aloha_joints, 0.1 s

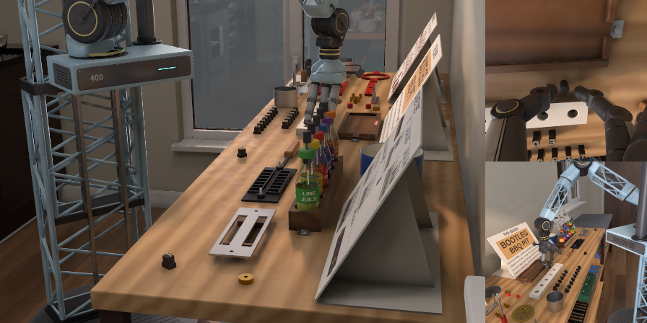R joints -37 50 36 105 -48 44 153, 357 568 41, 4 -6 -100, 62 -78 8, 23, tips 0 -24 176, 30 124 157, 0 22 178, -30 125 157. Torso joints 602. Base. Camera 1930 -724 546, -81 51 -30, 54 84 -3
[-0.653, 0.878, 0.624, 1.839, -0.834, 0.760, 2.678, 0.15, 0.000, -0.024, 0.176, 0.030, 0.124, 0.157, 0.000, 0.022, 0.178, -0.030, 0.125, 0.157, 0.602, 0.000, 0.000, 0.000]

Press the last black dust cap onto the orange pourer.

[-0.667, 0.895, 0.604, 1.836, -0.847, 0.740, 2.688, 0.10, 0.000, -0.019, 0.176, 0.030, 0.124, 0.158, 0.000, 0.017, 0.178, -0.030, 0.124, 0.158, 0.602, 0.000, 0.000, 0.000]
